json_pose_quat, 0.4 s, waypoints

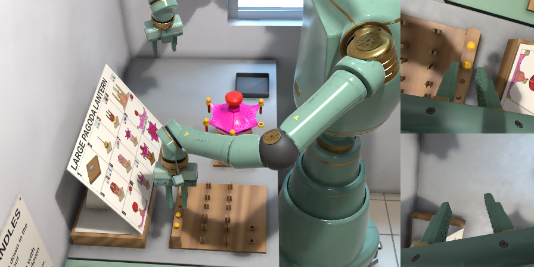R 538 -198 263, 6 -26 -96, -97 -22 0, 50. L 530 309 111, 5 25 -97, 99 -16 1, 26. Base. Camera 474 1182 1220, -2 -72 -70, -100 7 -5
{"right": {"position": [0.538, -0.198, 0.263], "rotation": [0.085, 0.775, -0.617, 0.105], "gripper": 0.050}, "left": {"position": [0.530, 0.309, 0.111], "rotation": [0.080, -0.754, -0.645, -0.099], "gripper": 0.026}, "base": [0.000, 0.000, 0.000]}

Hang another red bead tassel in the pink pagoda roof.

{"left": {"position": [0.531, 0.309, 0.071]}}
